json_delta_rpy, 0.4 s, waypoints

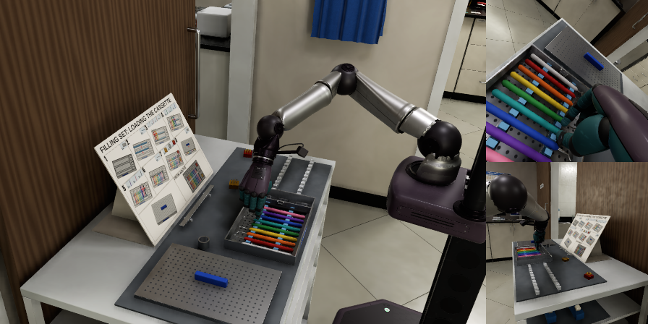R 459 326 910, 0 0 -100, -16 99 0, 1, tips 15 36 125, 16 58 126, 6 44 73, -10 41 64, -21 38 58. Base. Camera 58 1297 1646, 38 -79 -48, -89 -45 5

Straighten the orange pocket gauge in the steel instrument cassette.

{"arm": {"position": {"x": 0.9, "y": 9.0, "z": 0.6}, "rotation": {"roll": -1.4, "pitch": -0.2, "yaw": 0.0}, "grip": 0.00, "thumb": {"thumb_x": -0.2, "thumb_y": 0.0, "thumb_z": 0.0}, "index": {"index_x": -0.6, "index_y": -0.5, "index_z": 0.8}, "middle": {"middle_x": 0.0, "middle_y": -1.1, "middle_z": 1.4}, "ring": {"ring_x": 0.0, "ring_y": 0.0, "ring_z": 0.8}, "little": {"little_x": 0.1, "little_y": 1.0, "little_z": 0.8}}, "base": {"forward": 0.0, "left": 0.2, "turn_left": 0.0}}
